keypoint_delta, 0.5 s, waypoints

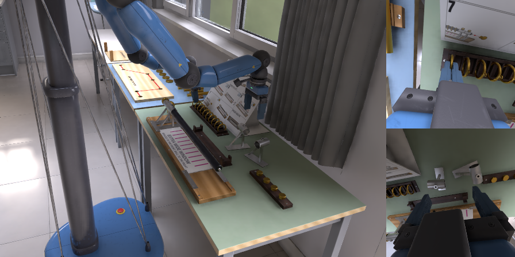R 281 577 1277, 0 100 0, 38 0 -92, 94. L 45 730 1744, 20 98 7, 38 -1 -92, 6. Base. Camera 781, 2 46 89, 100 -4 0

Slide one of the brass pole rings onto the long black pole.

R465506468522467540444512595 L476427482503499495507501485 B500500500
